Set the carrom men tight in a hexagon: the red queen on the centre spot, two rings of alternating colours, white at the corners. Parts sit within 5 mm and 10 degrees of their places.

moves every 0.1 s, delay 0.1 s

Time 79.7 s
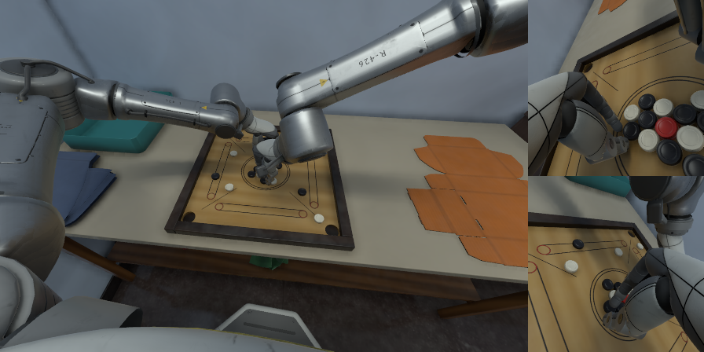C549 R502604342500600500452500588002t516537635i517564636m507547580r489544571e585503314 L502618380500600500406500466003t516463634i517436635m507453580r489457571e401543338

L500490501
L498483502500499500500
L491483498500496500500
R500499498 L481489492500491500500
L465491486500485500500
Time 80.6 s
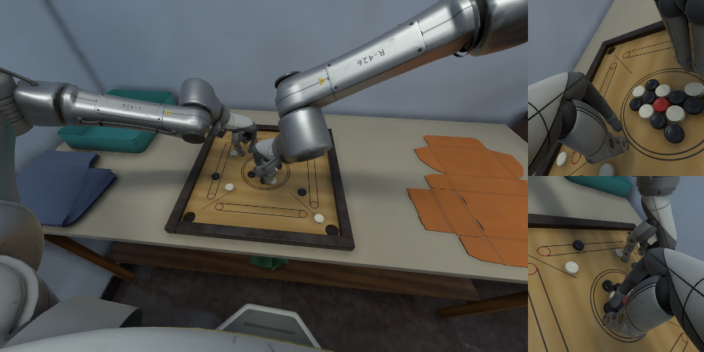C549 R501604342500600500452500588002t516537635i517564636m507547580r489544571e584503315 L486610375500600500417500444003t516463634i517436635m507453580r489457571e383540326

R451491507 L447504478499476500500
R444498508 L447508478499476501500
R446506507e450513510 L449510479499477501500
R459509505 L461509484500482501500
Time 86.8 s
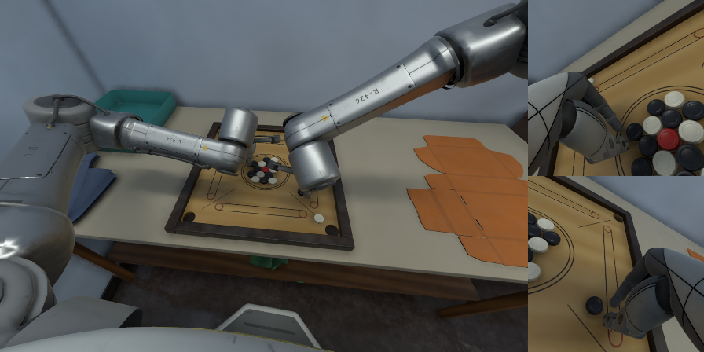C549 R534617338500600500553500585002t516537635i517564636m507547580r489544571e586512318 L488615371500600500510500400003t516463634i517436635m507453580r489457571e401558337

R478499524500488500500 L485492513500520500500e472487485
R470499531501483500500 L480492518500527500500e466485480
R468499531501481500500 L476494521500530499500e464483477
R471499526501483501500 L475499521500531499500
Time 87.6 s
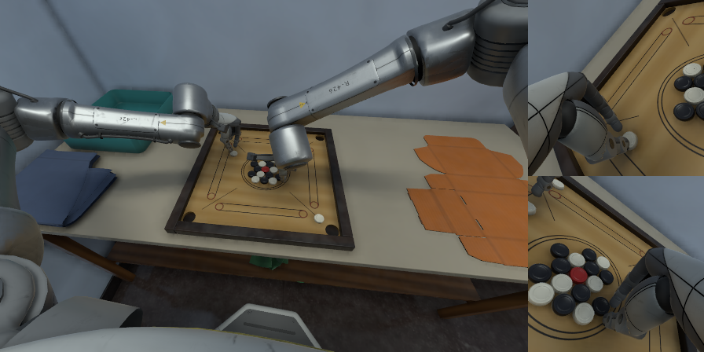C549 R516618356501600499522500597002t516537635i517564636m507547580r489544571e578514321 L473613385500600500444500417003t516463634i517436635m507453580r489457571e381546324

L496501504501507500500
hold
R501499499
hold
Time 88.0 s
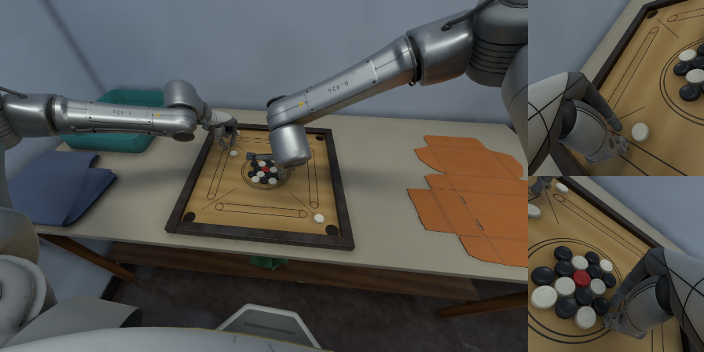C549 R516618356500600500521500598002t516537635i517564636m507547580r489544571e578514321 L470614388500600500434500425003t516463634i517436635m507453580r489457571e379544323

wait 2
R503491498 L501507499
R505483497 L502513497
R509482490501504500500 L505511491500497500500
R513487480500509500500 L510504484500493500500
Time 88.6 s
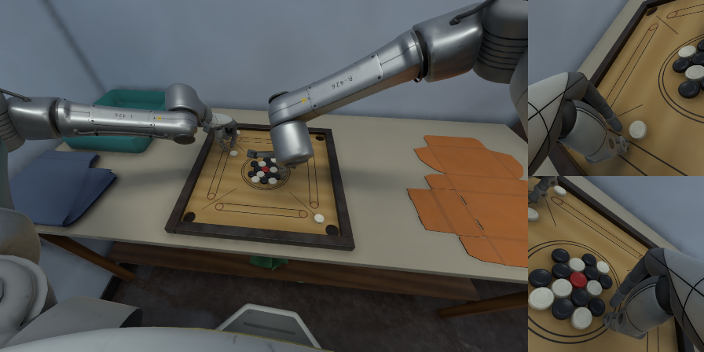C549 R517615356500600500521500598002t516537635i517564636m507547580r489544571e580512320 L470617388500600500434500425003t516463634i517436635m507453580r489457571e379546323

R521490464500517500500 L515500473500488500500
R529490451500524500500e503487494 L519499466500484500500e506513505
R533493445500527500500 L519499467500480500500
R534498444499528499500 L518499472500478500500
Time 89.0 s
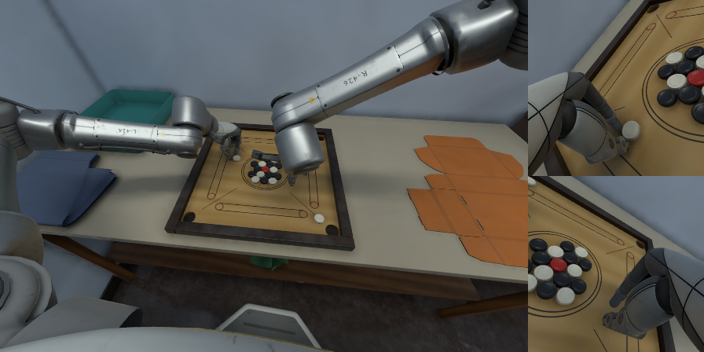C549 R524610343499600501542500591002t516537635i517564636m507547580r489544571e582507317 L475618379500600500446500416003t516463634i517436635m507453580r489457571e380551323

R534506444499528499500 L517499478500477500500
R532511447499526499500 L517499482500478500500
R525512459499520499500 L515500486499483501500
R516508473499513499500 L513500489499489501500
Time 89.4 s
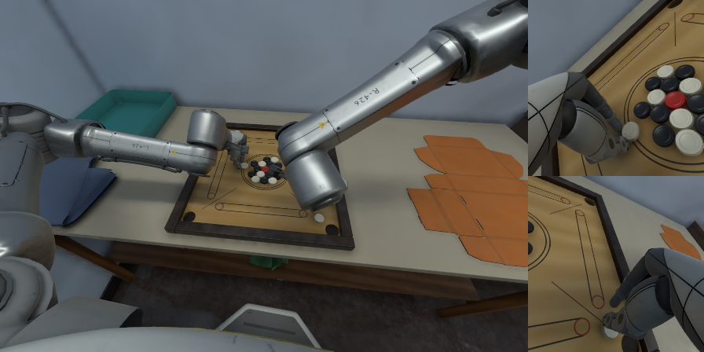C549 R537612321499600501572500569002t516537635i517564636m507547580r489544571e583509318 L481618369501600500475501403003t516463634i517436635m507453580r489457571e387558329

R508504485499507499500 L508499494
R503501494 L503499497500498500500
hold
hold
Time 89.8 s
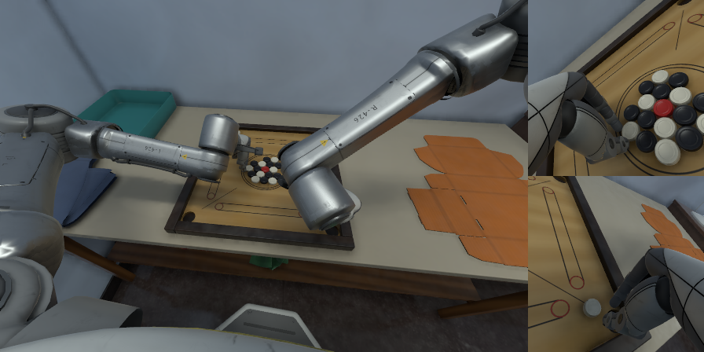C549 R541614314500600501580500559002t516537635i517564636m507547580r489544571e582512319 L485618367501600500485500401003t516463634i517436635m507453580r489457571e392560332

R501508499 L499490500
R500514500 L497482501500500501500e499485501
R497512509500498500500 L495483508500499501500e497485500
R493504520500495500500 L494489516500498500500e499490500
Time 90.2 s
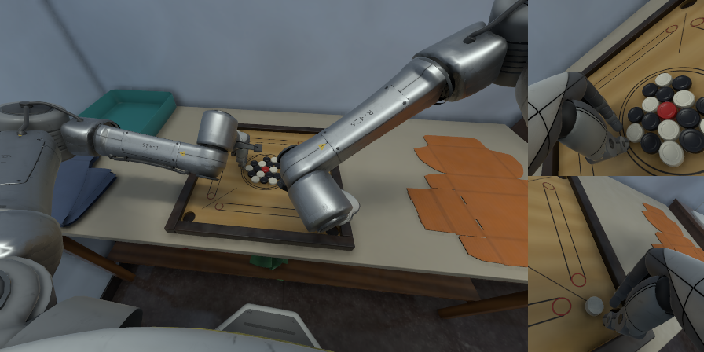C549 R541617314500600500580500559002t516537635i517564636m507547580r489544571e582515320 L484615367500600500486500401003t516463634i517436635m507453580r489457571e391557332

R490500535500493500500 L490491530500497500500e499491500
R487499547500491500500 L487490542500495500500e502491502
R484499554500488500500 L485491548500494500500e504493503
R482498555501484501500 L485493549501494500500e506497504
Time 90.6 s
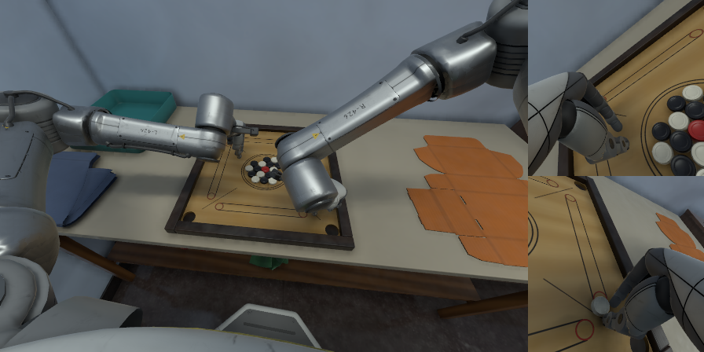C549 R537618328501600499575500566002t516537635i517564636m507547580r489544571e582514320 L480611379500600499490499401003t516463634i517436635m507453580r489457571e390553332

R479498553501479501500 L485499548501495500500e508501505
R477499549501476501500 L485503547501495500500e511503507
R475499542501477501500 L485507547501494500500e513505508
R475499534501481501500 L486510546501494500500
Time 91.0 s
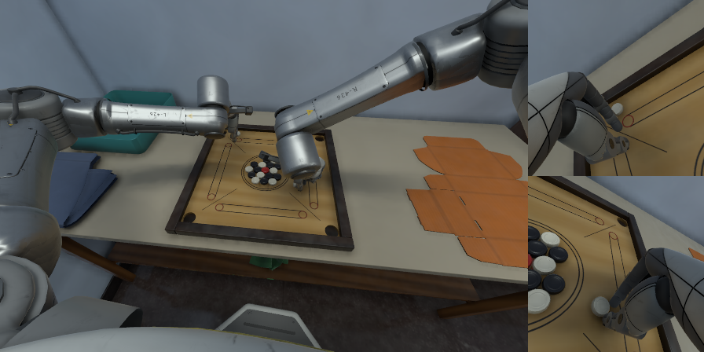C549 R529619349501600499554500584002t516537635i517564636m507547580r489544571e581515320 L474611399500600499498499400003t516463634i517436635m507453580r489457571e393553333

R479498524501487501500 L489508535501496500500
R485498515501492501500 L493505522502498500500
R492499506501496501500 L497502509
hold
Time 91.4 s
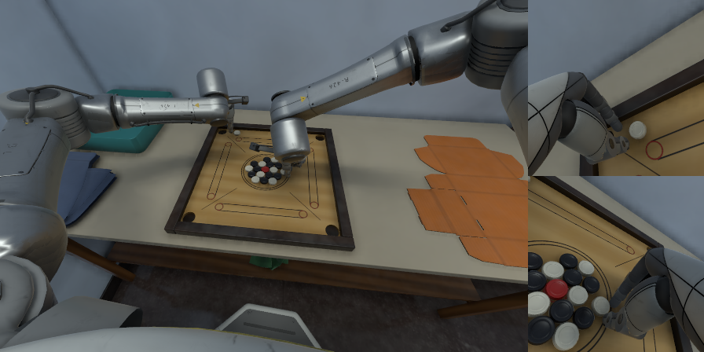C549 R521618361501600499537500593002t516537635i517564635m507547580r489544571e579515321 L469614414500600499504499400003t516463634i517436635m507453580r489457571e397554335

hold
hold
hold
hold
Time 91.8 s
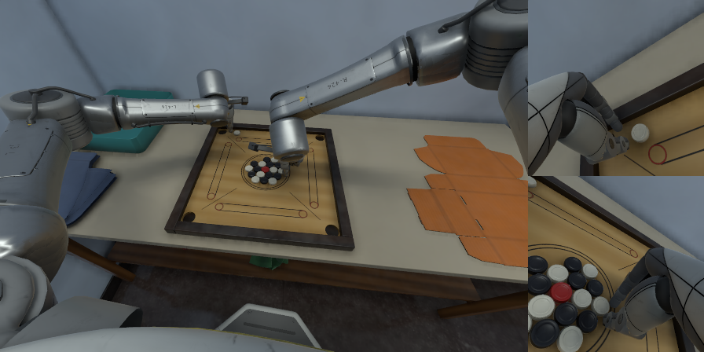C549 R520618361500600500535500594002t516537635i517564635m507547580r489544571e578516321 L469614415500600500504500400003t516463634i517436635m507453580r489457571e397555335

R502490498 L501507498500499500500
R505481498 L502513498
R508479498 L508511497500503501500
R511482499 L515504496500508501500
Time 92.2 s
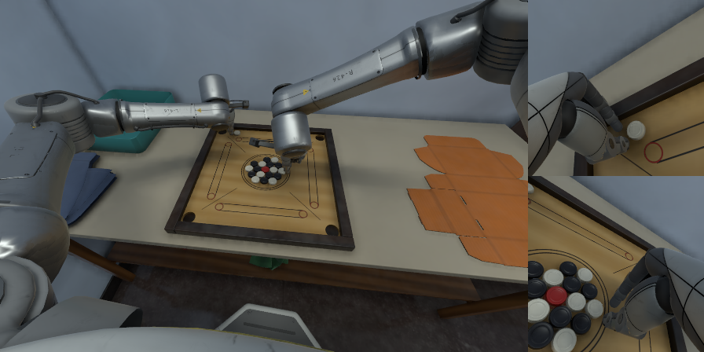C549 R521614361500600500535500594002t516537635i517564635m507547580r489544571e580513320 L470618414500600500504500400003t516463634i517436635m507453580r489457571e398556335

R518477500e517484489 L519499495500515500500
R524470501e524480484 L519498493500521500500
R527467500e528480481 L517498491500525500500
R528469501e529484481 L517499489500526499500
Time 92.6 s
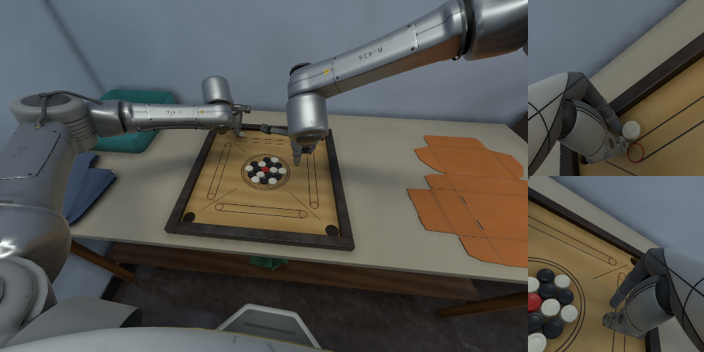C549 R528604361500600500535500594002t516537635i517564635m507547580r489544571e587506315 L477618412499600500481500402003t516463634i517436635m507453580r489457571e399557336

R528472501e527486481 L517498487500525499500
R528474502500500500500 L517498484500525500500
R528477501 L518499478500526500500e499492500
R528479501 L519499471500525499500e497491499
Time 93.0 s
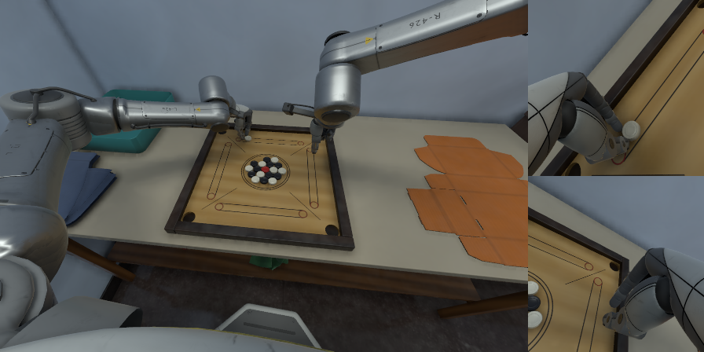C549 R538594362500600500535500594002t516537635i517564635m507547580r489544571e598499307 L483618408499600500451500413003t516463634i517436635m507453580r489457571e397555335

R528481501 L519498462500521499500e494493497
R527484501 L519499454500517500500
R520487501 L517499454499511500500
R513492500 L513499460499506500500
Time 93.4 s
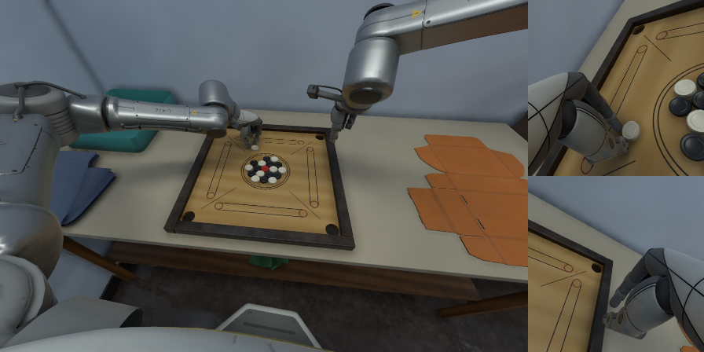C549 R549585363500600500535500594002t516537635i517564635m507547580r489544571e608496298 L490617394500600501427500432003t516463634i517436635m507453580r489457571e394551334

L509500470499505499500
R502499499 L506500480499506500500
L504500490499505500500
L502499496
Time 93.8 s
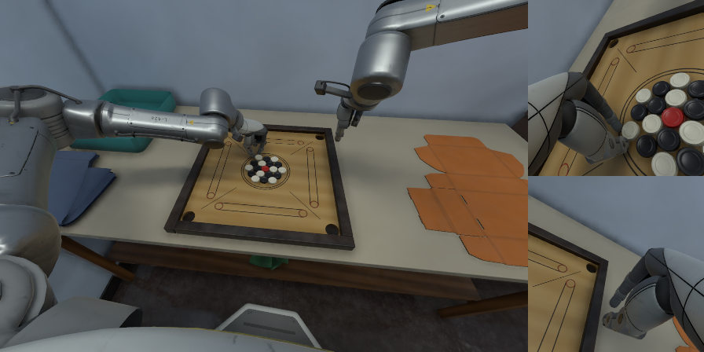C549 R553584363500600500535500594002t516537635i517564635m507547580r489544571e611496296 L494617381500600500420500439003t516463634i517436635m507453580r489457571e393552333

hold
hold
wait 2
R499499500
hold
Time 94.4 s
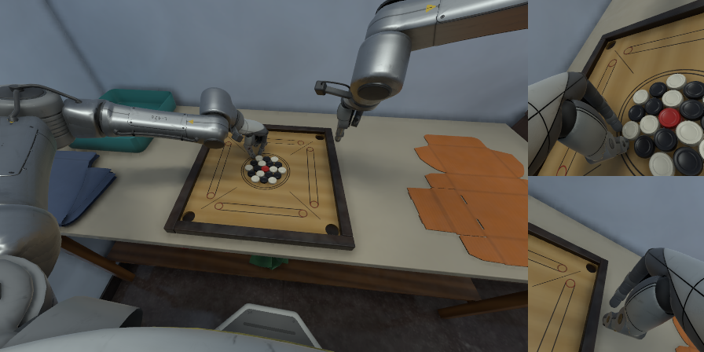C549 R553584363500600500535500594002t516537635i517564635m507547580r489544571e611496296 L494617380500600500420500440003t516463634i517436635m507453580r489457571e393551333

hold
hold
Rt500497500i500503500 L499490500t499504500i499496500
Rt499494500i499506500 L497481502t499507500i499492500
Rt498491500i499509500 L490476502501498500500t498510500i499490500
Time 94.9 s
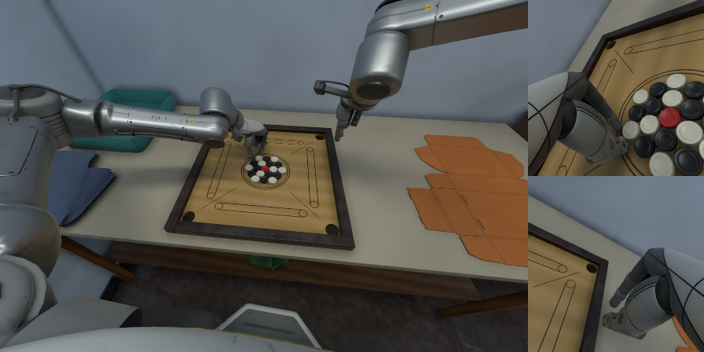C549 R552584363500600500535500594002t516537635i517564635m507547580r489544571e610496296 L494617380500600500420500440003t516463634i517436635m507453580r489457571e392551333

Rt498489500i499511500 L481474502501495500500t498511500i499489500
Rt498489499i500512500 L467465502500491500500t498511500i500489500e479473484
Rt498490499i500510500 L456455503500488500500t499508500i500491500
L450453504500487500500t499505500
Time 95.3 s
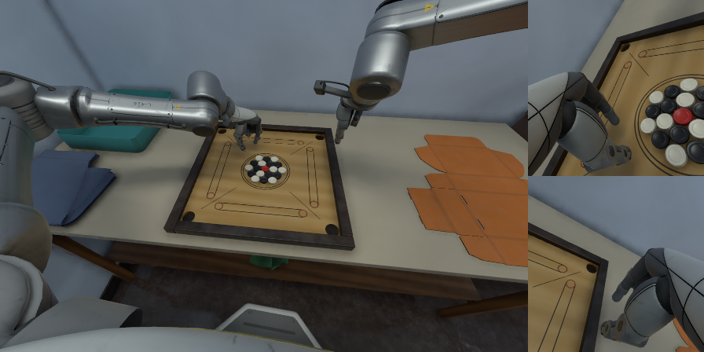C549 R552584363500600500535500594018t515526635i516575635m507547580r489544571e610496296 L489608382500600501423500437020t514475634i516424635m507453580r489457571e387543329

Rm500500501 L449459503499487500500
Rt500499500 L449466504499486500500
L451473504500486501500
L463481503500490501500
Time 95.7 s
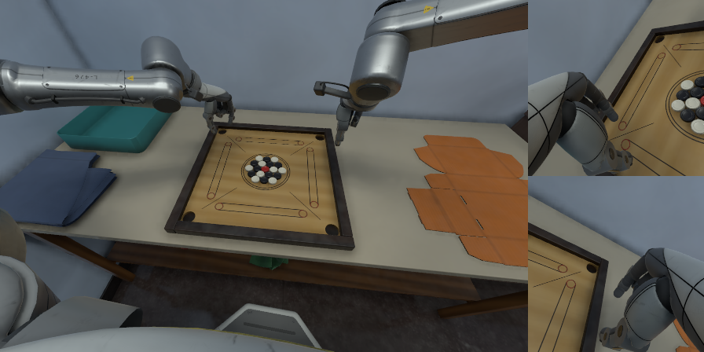C549 R552584364500600500535500594030t513518634i516583635m507547580r489544571e610496297 L469591384501600500436501423030t513481634i516417635m507453580r489457571e374532317

L477489501500494501500
L490495500
hold
hold
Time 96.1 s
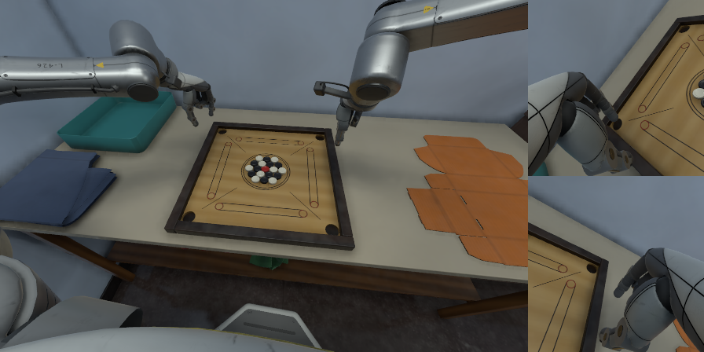C549 R553584364500600500535500594030t513518634i516583635m507547581r489544571e610496297 L455584385500600500446500416030t513481634i516417635m507453580r489457571e370529310

hold
hold
L501499499500499500500
hold
L501499499500500500500
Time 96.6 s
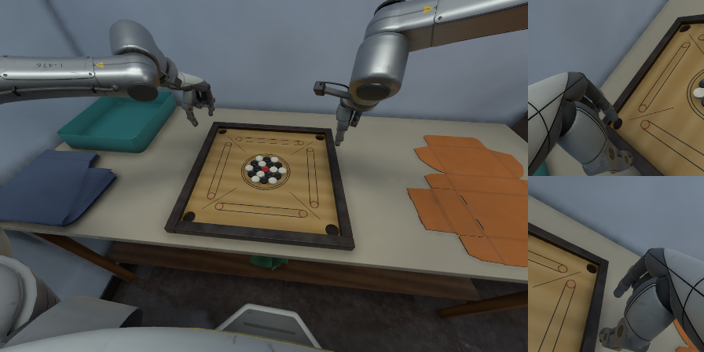C549 R552584364500600500535500594030t513518634i516583635m507547581r489544571e610496297 L455584385500600500446500416030t513481634i516417635m507453580r489457571e370529310

hold
hold
hold
hold
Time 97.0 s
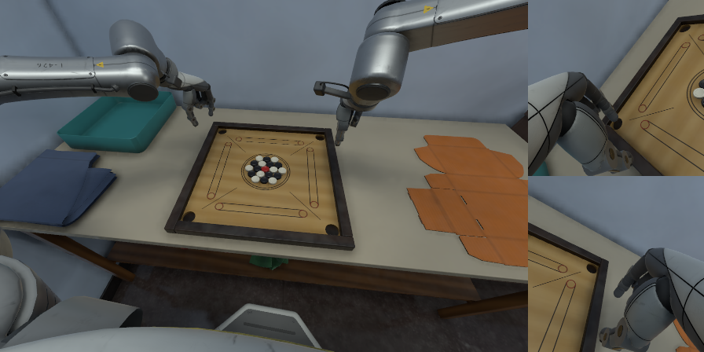C549 R552584364500600500535500594030t513518634i516583635m507547581r489544571e610496297 L455584385500600500446500416030t513481634i516417635m507453580r489457571e370529310

hold
hold
hold
hold
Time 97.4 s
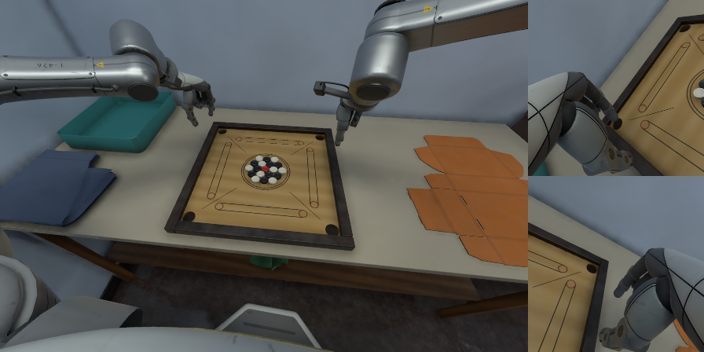C549 R552584364500600500535500594030t513518634i516583635m507547581r489544571e610496297 L455584385500600500446500416030t513481634i516417635m507453580r489457571e370529310

done
